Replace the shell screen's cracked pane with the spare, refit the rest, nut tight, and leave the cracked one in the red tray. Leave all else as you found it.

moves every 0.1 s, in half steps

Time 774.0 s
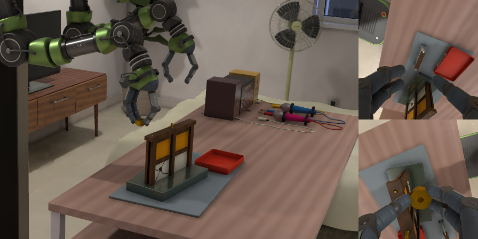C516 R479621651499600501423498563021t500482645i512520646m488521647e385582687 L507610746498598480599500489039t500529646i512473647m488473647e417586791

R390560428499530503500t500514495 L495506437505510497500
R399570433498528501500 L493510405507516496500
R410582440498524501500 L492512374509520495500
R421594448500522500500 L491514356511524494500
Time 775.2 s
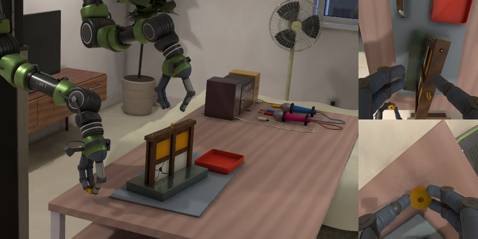C516 R451666632498600502443498582021t500482645i512520646m488521647e371585689 L504617682499600497588499453039t500529646i512473647m488473647e437576760

R498536501t500504499i500497499m500496499 L492508399506518499500
R499520503t500499500i500501500m500501500 L494504430504514498500
Rt500498500i500502500m500502500 L496500463
R497502504t500497500i500503500m500503500
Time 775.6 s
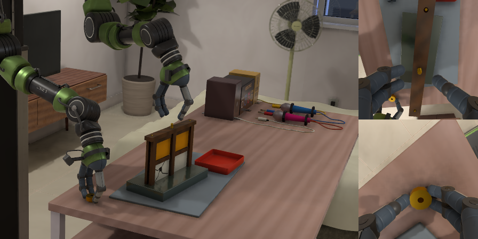C516 R451671632499600502443498582024t500481645i512521646m488522647e372585688 L503618668500600501584500446039t500529646i512473647m488473647e441570749

Rt500496500i500504500m500504500
Rt500489500i500508500m500508500
Rt500491500i500506500m500505500
hold
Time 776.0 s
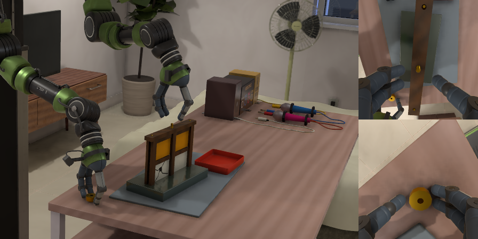C516 R451671632498600502443498582037t500473645i512527646m488528647e372585688 L503618667500600500584500445039t500529646i512473647m488473647e441570749

hold
hold
R500498504 L500498504
hold
hold
